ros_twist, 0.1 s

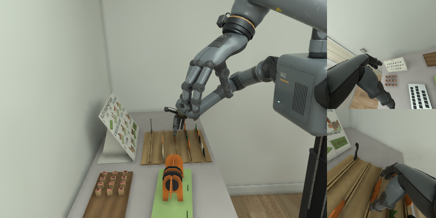R 494 -494 78, 20 -2 -98, -21 -98 -2, 82, tips 17 -2 124, 28 97 125, 6 98 124, -17 99 121. L 539 333 533, 0 0 -100, -91 -42 0, 96, tips 17 13 122, 29 -106 123, 6 -107 125, -18 -107 121. Base. Camera 686 844 701, -9 -94 -34, -99 11 -4

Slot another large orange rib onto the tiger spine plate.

right_twist: {linear: {x: -0.001, y: -0.001, z: -0.061}, angular: {x: 0.00, y: 0.00, z: 0.00}}
right_gripper: {position: 0.074}
right_thumb: {thumb_x: 0.000, thumb_y: 0.000, thumb_z: 0.000}
right_index: {index_x: 0.000, index_y: 0.000, index_z: 0.000}
right_middle: {middle_x: 0.000, middle_y: 0.000, middle_z: 0.000}
right_ring: {ring_x: 0.000, ring_y: 0.000, ring_z: 0.000}
left_twist: {linear: {x: 0.000, y: 0.000, z: 0.000}, angular: {x: 0.00, y: 0.00, z: 0.00}}
left_gripper: {position: 0.096}
left_thumb: {thumb_x: 0.000, thumb_y: 0.000, thumb_z: 0.000}
left_index: {index_x: 0.000, index_y: 0.000, index_z: 0.000}
left_middle: {middle_x: 0.000, middle_y: 0.000, middle_z: 0.000}
left_ring: {ring_x: 0.000, ring_y: 0.000, ring_z: 0.000}
cmd_vel: {linear: {x: 0.000, y: 0.000}, angular: {z: 0.00}}
